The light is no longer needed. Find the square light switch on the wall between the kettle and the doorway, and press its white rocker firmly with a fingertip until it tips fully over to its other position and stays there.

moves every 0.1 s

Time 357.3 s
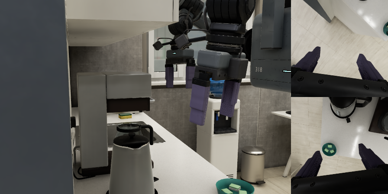C509 R529528487498600492443506582094e535445566 L532532381490599509573501569094e607453345

L500500500500500500460
L492501505502497503460
L479504513504492508460
L467506521506488512500
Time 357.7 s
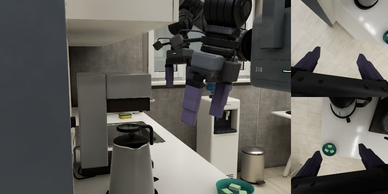C509 R529528487498600492443506582094e535445566 L526533385482598512567503575092e606455345

L459507526508485516500
L454507528508483518460
L453507528509483518460
L453506528509483519460e481511504
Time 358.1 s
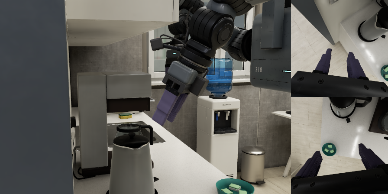C509 R529528487498600492443506582094e535445566 L506536397454587516544507589034e599461345

L454506528509483519460e477510508
L454506527509483518500
L454506526509483518500
L460504523508485517500
